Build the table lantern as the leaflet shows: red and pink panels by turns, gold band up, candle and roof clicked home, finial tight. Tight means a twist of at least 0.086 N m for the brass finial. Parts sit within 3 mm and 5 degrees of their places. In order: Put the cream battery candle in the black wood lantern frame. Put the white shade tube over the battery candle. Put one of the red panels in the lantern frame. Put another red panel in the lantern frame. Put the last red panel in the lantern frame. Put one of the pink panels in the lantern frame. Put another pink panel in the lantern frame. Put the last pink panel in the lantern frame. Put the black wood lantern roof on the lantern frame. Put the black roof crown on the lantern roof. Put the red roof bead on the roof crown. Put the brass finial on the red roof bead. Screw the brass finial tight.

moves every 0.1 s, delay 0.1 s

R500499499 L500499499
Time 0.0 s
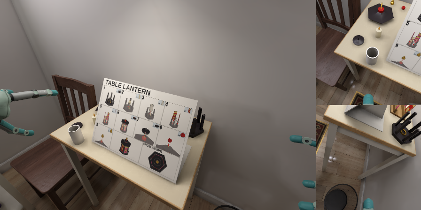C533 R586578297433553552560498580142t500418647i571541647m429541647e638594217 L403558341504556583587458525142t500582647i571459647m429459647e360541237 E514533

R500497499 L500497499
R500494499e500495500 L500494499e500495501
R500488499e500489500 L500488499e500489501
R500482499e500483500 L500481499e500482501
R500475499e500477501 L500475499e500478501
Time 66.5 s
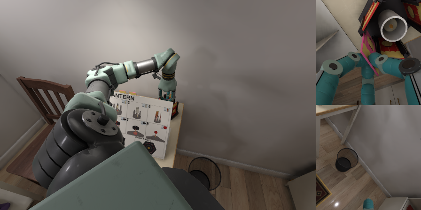C547 R611572232479553582596498526142t500418647i571541647m429541647e602589137 L513638387500600498524502597000t500509645i505497646m496497645e449580358 E552547

L500531499
L499522499
hold
L499505499
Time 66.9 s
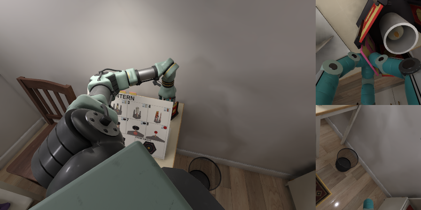C547 R611572232479553582596498526142t500418647i571541647m429541647e602589137 L513648387501600497524502597000t500509645i505497646m496497645e450586356 E552547

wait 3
L500499499t500478486i472516476m527516476
Lt500492496i489506494m510506494
Lt500501500i501500500m499500500
L500497499t500502500i502499500m498499500
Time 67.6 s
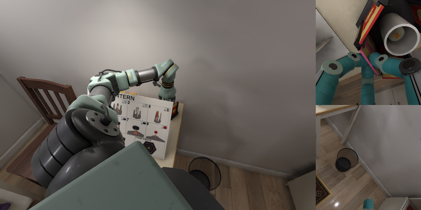C547 R611572232479553582596498526142t500418647i571541647m429541647e602589137 L513648387501600498524502597000t500510646i506496646m495496646e450586356 E552547

L500488499t500503499i502499499m498499499
L499475500t500503499i503499499m497499499
L495457502t500513500i512494500m488494500
L488446505t500511501i514493500m485492500
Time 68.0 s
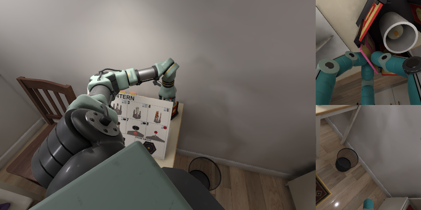C547 R611572232479553582596498526142t500418647i571541647m429541647e602589136 L513646387501600498524502597006t500513645i508494646m492494646e449585356 E552547

L473449514t500507501i511494501m489494501
L458462522501500500500i504497501m495498501
L446480529e469478496
L440494533
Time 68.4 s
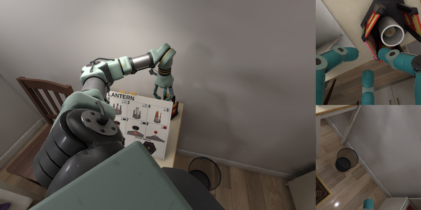C547 R611572232479553582596498526142t500418647i571541647m429541647e602589137 L507631391501600498524502597032t500524646i521488646m479488646e444575358 E552547

L438504534
L438509534
L439513534
L440515534
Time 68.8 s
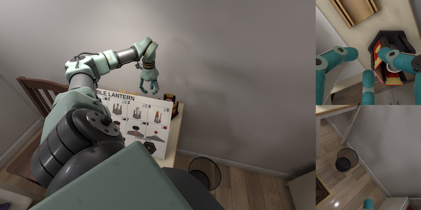C547 R611572232479553582596498526142t500418647i571541647m429541647e602589136 L488631401501600498524501597032t500524646i521487647m479488646e434570356 E552547

L441519532501500501500
L444523530
L456526522
L470526515501499500500
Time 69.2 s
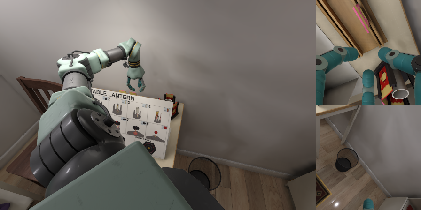C547 R611572232479553582596498526142t500418647i571541647m429541647e602589137 L469637412500600499524501597032t500524646i521487647m479488646e430568355 E552547

L485518507
L493509502
hold
L500499498
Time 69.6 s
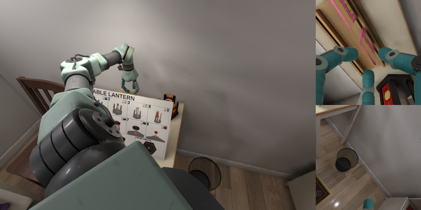C547 R611572232479553582596498526142t500418647i571541647m429541647e602589136 L461644416501600499523501597032t500524646i521487647m479488646e431571354 E552547

hold
hold
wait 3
L501498498
hold
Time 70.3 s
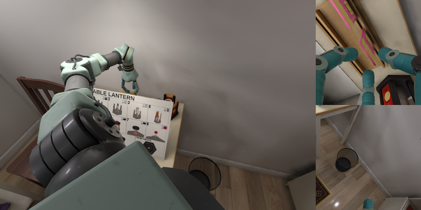C547 R611572232479553582596498526142t500418647i571541647m429541647e602589136 L461644416500600499523501597032t500524646i521487647m479488646e431571354 E552547

hold
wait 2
L498504498501500500500t500495500i495503500m504502500
L497510497
L497515497501501501500t500495500i495503500m504502500
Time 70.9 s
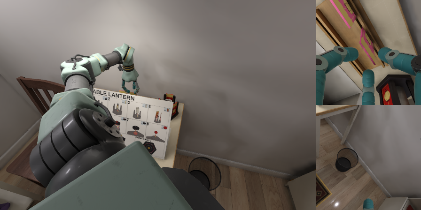C547 R611572232479553582596498526142t500418647i571541647m429541647e602589136 L462644416500600500523500597030t500523646i520488647m480488647e431571354 E552547

L498515497t500495500i495503500m504502500
L499510498t500495500i495503500m504502500
Lt500495500i495503500m504503500
Lt500495500i495504499m504503500
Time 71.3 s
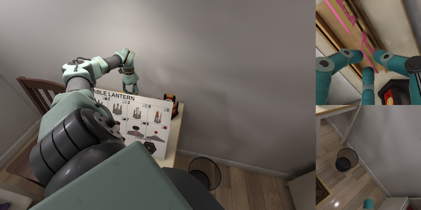C547 R611572232479553582596498526142t500418647i571541647m429541647e602589136 L461649416500600500524500597017t500516646i513492647m485491647e432573354 E552547

Lt500495500i495504499m504503500
Lt500495500i495503500m505502500
Lt500501500i500501500m505502500
L500494499t500501500m505503500
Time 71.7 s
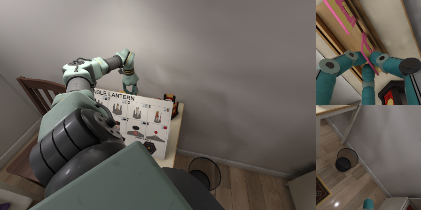C547 R611572232479553582596498526142t500418647i571541647m429541647e602589136 L461649416499600500524500597006t500511647i509494647m489494647e432573354 E552547

L500488499i501500499m505504499
L500475499t500493497i492505496m507505496
L500463498500498500500t500480489i477513484m520512484
L503454498500492499500t500471480i467519470m531518470
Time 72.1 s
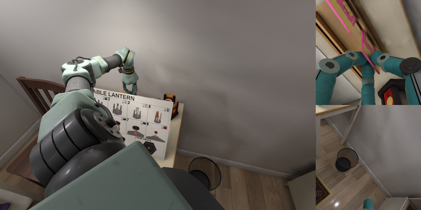C547 R611572232479553582596498526142t500418647i571541647m429541647e602589136 L461647416499600500524500597003t500512647i508495646m494496647e431572354 E552547

L507452496500485499500t500469477i466520465m533520464
L516455495500480500500t500470478m533520465
L525460493500477500500t500471479
L534467492500476500500
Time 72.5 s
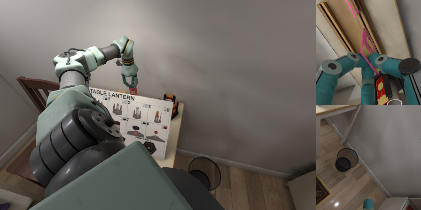C547 R611572232479553582596498526142t500418647i571541647m429541647e602589137 L463633416500600500511500599000t500509646i505496645m495496645e429565354 E552547

L539472491500476500500
L543477490500476500500
L544479490500476500500
L545482490500476500500
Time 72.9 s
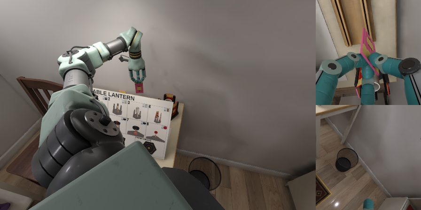C547 R611572232479553582596498526142t500418647i571541647m429541647e602589136 L475623413500600500485500599000t500509646i505496645m495497645e433565356 E552547

L545484490500476500500
L546487489500476500500e530504510
L547489489500476499500e530500510
L547494489500476499500e531498510
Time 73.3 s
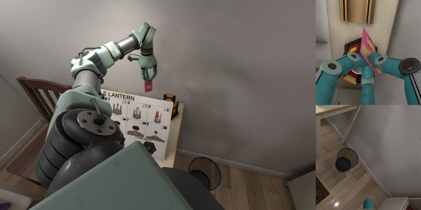C547 R611572232479553582596498526142t500418647i571541647m429541647e602589136 L489618411499600500459500591000t500509646i505496645m495497645e441568359 E552547

L545499490500476499500e532500509
L537509492500478500500e529505506
L526516494500481500500e521508503
L513515496500488500500
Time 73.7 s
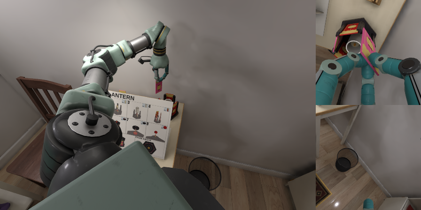C547 R611572232479553582596498526142t500418647i571541647m429541647e602588136 L504618408500600500437500577000t500509646i505496645m495497645e450567362 E552547

L505509497
hold
hold
hold
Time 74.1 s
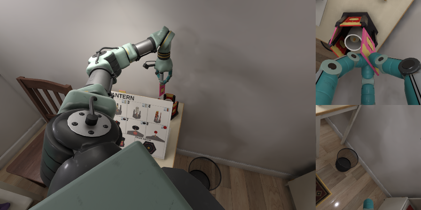C547 R611572232479553582596498526142t500418647i571541647m429541647e602588136 L507622407500600500429500570000t500509646i505496645m495497645e453569362 E552547

hold
L500502500501500499500
L499506500
L499509500502500498500
L499510500
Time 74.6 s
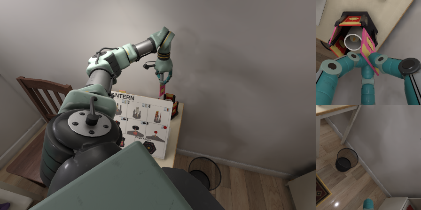C547 R611572232479553582596498526142t500418647i571541647m429541647e602588136 L508622407500600501429500570000t500509646i505496645m495497645e453569362 E552547

L499510500
L499512499
L500519499
L500527499
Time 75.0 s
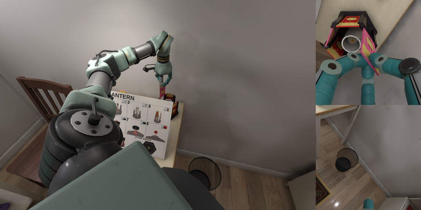C547 R611572232479553582596498526142t500418647i571541647m429541647e602588136 L508626407502600502429500570000t500509646i505496645m495496645e452571361 E552547

L500534499
L499537499
L499538499
L499537499
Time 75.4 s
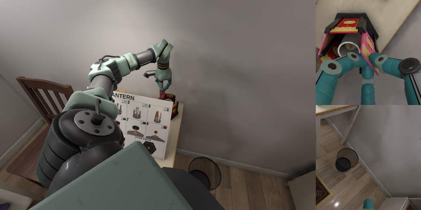C547 R611572232479553582596498526142t500418647i571541647m429541647e602588136 L508636407501600502429500570000t500509646i505496645m495496645e453576360 E552547

L499530499
L499522499
hold
hold
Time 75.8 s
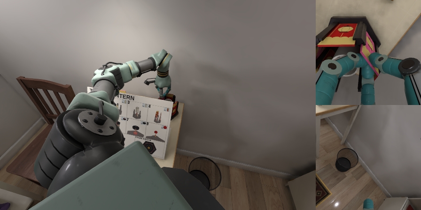C547 R611572232479553582596498526142t500418647i571541647m429541647e602588137 L508647407502600502429500570000t500509646i505496645m495496645e454581359 E552547

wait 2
Lt500483490i479513484m521512484
L499499500t500498499i498501499m502501499
Lt500501500i501499500m499499500
L499497500t500502500i502499500m498499500
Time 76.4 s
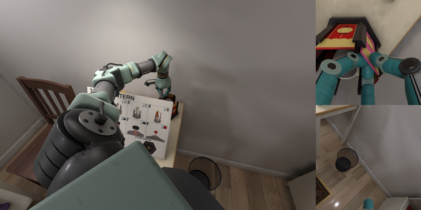C547 R611572232479553582596498526142t500418647i571541647m429541647e602588137 L508648408502600502429500570001t500510646i506495646m494495646e455582359 E552547

L499487499t500503499i502499499m498499499
L498474499500501500500t500507500i506497500m493497500
L495457500500505500500t500514500i512494500m487494500
L488448500500511501500t500510501i511495501
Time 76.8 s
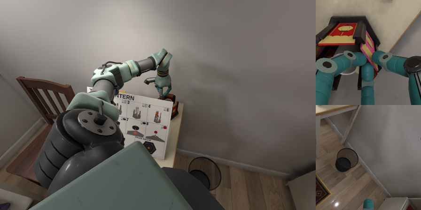C547 R611572232479553582596498526142t500418647i571541647m429541647e602588136 L507644407502600502429500571012t500516646i510493645m490493646e454580359 E552547

L474451504500517501500
L459462506500522501500i504498501
L446478509499524501500m498499501
L439490511499525500500
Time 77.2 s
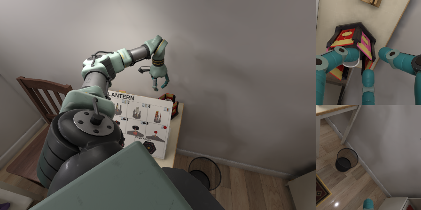C547 R611572232479553582596498526142t500418647i571541647m429541647e602588137 L499630409501600502443499582031t500525647i520488646m480488646e448571361 E552547

L436499512499525500500
L436505512500525500500
L437508511500525501500
L438510511500525501500
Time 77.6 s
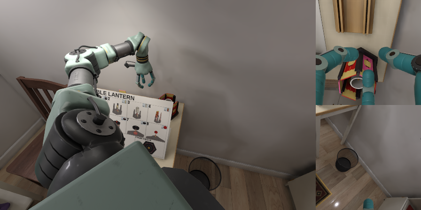C547 R611572232479553582596498526142t500418647i571541647m429541647e602588136 L479629413501600501468500595032t500525647i520488646m479488647e436565358 E552547

L438511511500526501500
L438513511500526501500
L439516511501526500500
L442520510500524500500
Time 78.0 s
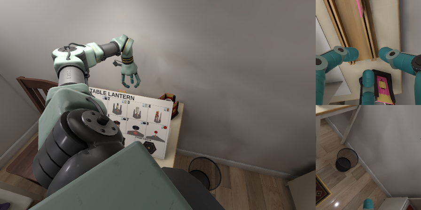C547 R611572232479553582596498526142t500418647i571541647m429541647e602588137 L460634417500600500496500600032t500525647i520488646m479488647e429561355 E552547

L453523508501521500500
L467524505500518501500
L483518502
hold
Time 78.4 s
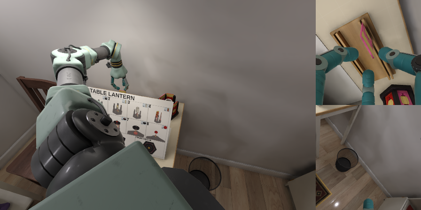C547 R611572232479553582596498526142t500418647i571541647m429541647e603588137 L445641420500600500519500598032t500525647i520488646m479488647e428562354 E552547

L498502499
hold
hold
hold
L499504498501501500500t500495500i496503500m505503500
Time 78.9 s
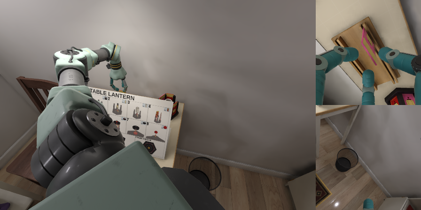C547 R611572232479553582596498526142t500418647i571541647m429541647e602588137 L444643420500600500522500597032t500525647i520488646m479488647e428564354 E552547

L499510498
L500515498t500495500i496503500m505503500
L500515499t500495500i496502500m505503500
L500510499t500495500i496502500m505503500
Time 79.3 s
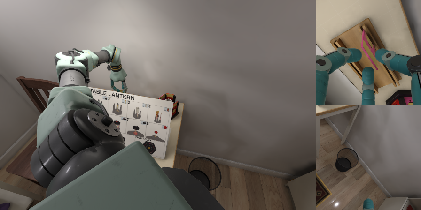C547 R611572232479553582596498526142t500418647i571541647m429541647e602588137 L444647420500600501523499597021t500519647i517491647m484491647e429565354 E552547

Lt500495500i496502500m505503500
Lt500495500i496502500m505503500
L500499498t500495500i496502500m505503500
Lt500495500i495503500m506503499
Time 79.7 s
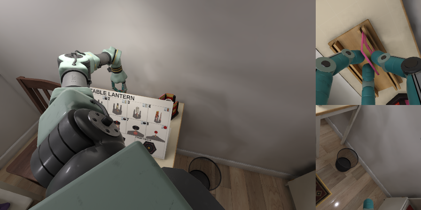C547 R611572232479553582596498526142t500418647i571541647m429541647e602588136 L444649420500600501523499597009t500512647i512493647m490494647e430567354 E552547

L500498498t500499500i495503500m502501499
L500493498i495503499
L499486498i494504499
L499471498t500486493i486508491m515510491
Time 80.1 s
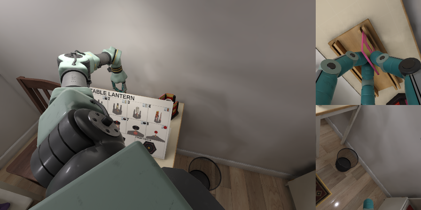C547 R611572232479553582596498526142t500418647i571541647m429541647e602588137 L444648420500600501523499597004t500512648i507495647m492495647e430567354 E552547

L500458498500499499500t500474484i474516478m528517477
L502450498500494499500t500467476i467520465m536521464
L505451497500488499500t500469477i467520465
L513457495500482500500i467520465
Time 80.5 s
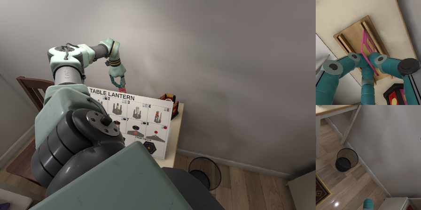C547 R611572232479553582596498526142t500418647i571541647m429541647e603588136 L445636420500600501520499598000t500509646i505496646m495496645e426560354 E552547

L520464494500478500500
L528472493499475500500
L533478492499474500500
L536483491500474500500
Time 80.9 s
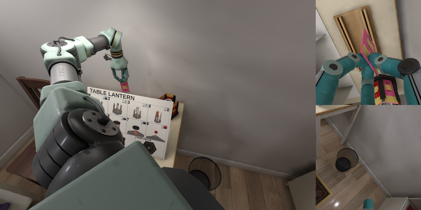C547 R611572232479553582596498526142t500418647i571541647m429541647e603588137 L451625419500600501496499600000t500509646i505496646m495496645e425556353 E552547

L538485490500474500500
L538487490500474500500
L539488490500474499500
L539490490500475499500
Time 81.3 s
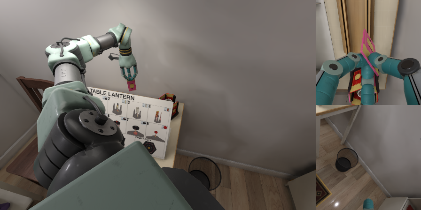C547 R611572232479553582596498526142t500418647i571541647m429541647e602588137 L463621416500600500468500595000t500509646i505496646m495496645e427557354 E552547

L539491490500475499500
L539492490500475500500
L539492490500474500500
L539493490500474500500
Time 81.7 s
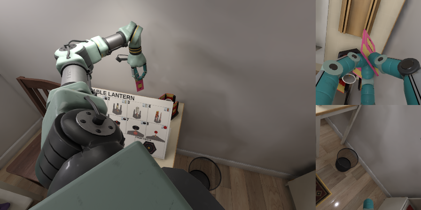C547 R611572232479553582596498526142t500418647i571541647m429541647e602588137 L476619413500600501443500582000t500509646i505496646m495496645e432560356 E552547

L539493490500474500500
L539493490500474500500
L539494490500474500500
L540495490500475499500
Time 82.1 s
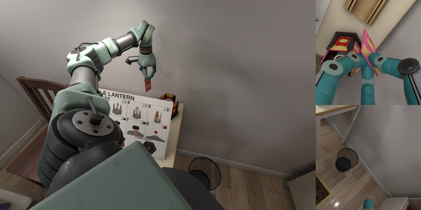C547 R611572232479553582596498526142t500418647i571541647m429541647e602588136 L488617411500600501421500562000t500509646i505496646m495496645e439564359 E552547

L540495490500475499500
L540496491500475500500e531504508
L539496490500474500500e530499508
L539497491500474500500e530498507
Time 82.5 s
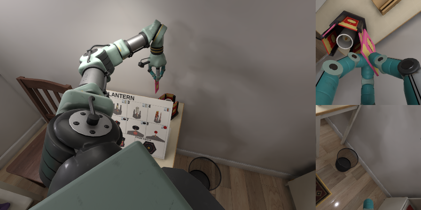C547 R611572232479553582596498526142t500418647i571541647m429541647e602588136 L501616408500600500407500538000t500509646i505496646m495496645e447567361 E552547

L539498490500474499500e530497507
L539499490500474499500e531499506
L539501490500474500500e533500505
L539503491500475500500e535502504
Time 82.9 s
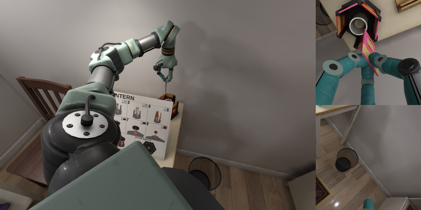C547 R611572232479553582596498526142t500418647i571541647m429541647e602588136 L514616405500600500400500509000t500509646i505496646m495496645e456566363 E552547

L537507491500475500500e534503503
L531512493500477499500
L522516494500480499500
L512513496500486499500
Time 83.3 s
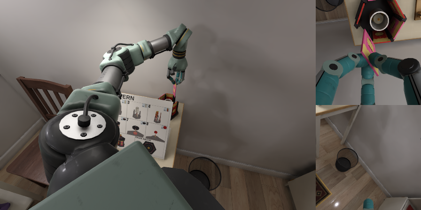C547 R611572232479553582596498526142t500418647i571541647m429541647e602588136 L525619403500600500402500482000t500509646i505496646m495496645e465566364 E552547

hold
L501502499501497500500
L499499499
hold
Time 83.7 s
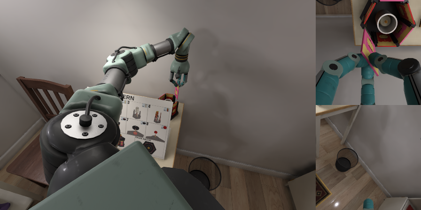C547 R611572232479553582596498526142t500418647i571541647m429541647e602588136 L528622402500600500404501473000t500509646i505496646m495496645e468569364 E552547

hold
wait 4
L498499500
hold
hold
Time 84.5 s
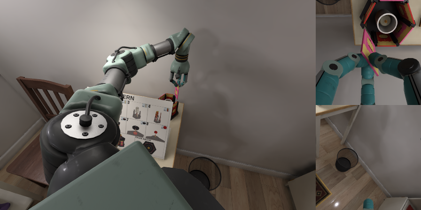C547 R611572232479553582596498526142t500418647i571541647m429541647e602588136 L528621402500600501404501473000t500509646i505496646m495496645e468569364 E552547

L499498499
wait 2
L500502499499500500500
L500506500498499500500
L501510500
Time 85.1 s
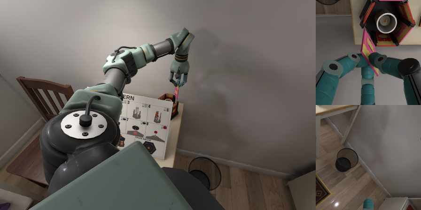C547 R611572232479553582596498526142t500418647i571541647m429541647e602588136 L527621402500600501404501473000t500509646i505496646m495496645e468569364 E552547

L501511500498499500500
L500511500
L499512499
L499518499
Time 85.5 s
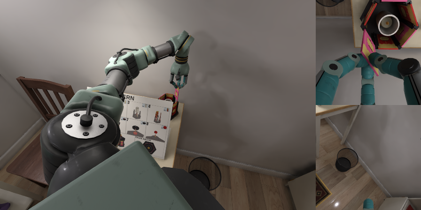C547 R611572232479553582596498526142t500418647i571541647m429541647e602588136 L528625403500600498404500472000t500509646i505496646m495496645e469571364 E552547

L499525499
L499533499
L499538499
L499539499
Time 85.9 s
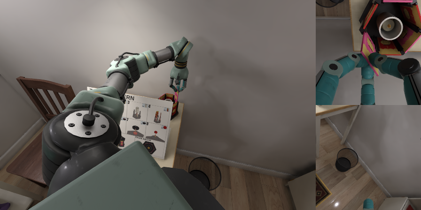C547 R611572232479553582596498526142t500418647i571541647m429541647e602588136 L528632403500600498404500472000t500509646i505496646m495496645e470574363 E552547

L499537499
L499530499
L499522498
L499512499
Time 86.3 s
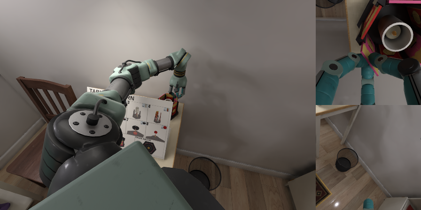C547 R611572232479553582596498526142t500418647i571541647m429541647e602588136 L528645403500600498404500472000t500509646i505496646m495496645e472581361 E552547

L499505499
hold
hold
hold
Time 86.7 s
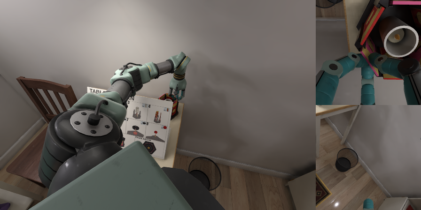C547 R611572232479553582596498526142t500418647i571541647m429541647e602588137 L528648403500600498404500472000t500508646i505496646m495496645e472582361 E552547

L499499499t500477485i473516476m527517476
Lt500492496i490506494m510506494
L499498499t500501500i501500500m499500500
L499497499t500502500i501499500m498499500
L498486499t500502499i502499499m498499499
L496473499t500503499i503499499m497499499
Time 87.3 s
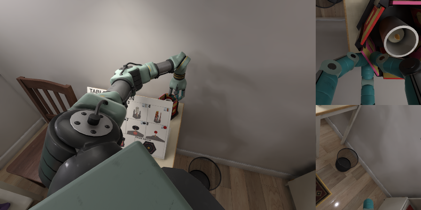C547 R611572232479553582596498526142t500418647i571541647m429541647e602588137 L528648403500600498404500472003t500511647i507495647m493495646e472582360 E552547

L483458496t500512500i512494500m489495500
L468450493t500520500i521489500m480489500
L454447489t500524501i524487501m476487501
L447447488500500500500t500518500i519490500m481490501
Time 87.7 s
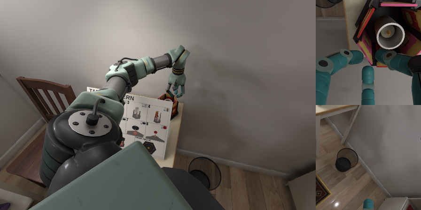C547 R611572232479553582596498526142t500418647i571541647m429541647e601588136 L524638402500600498404500472026t500523646i517489646m483490646e466577362 E552547

L444449487i511494500
L444449488
L445449487t500501500m498499500
L445448487500501500500
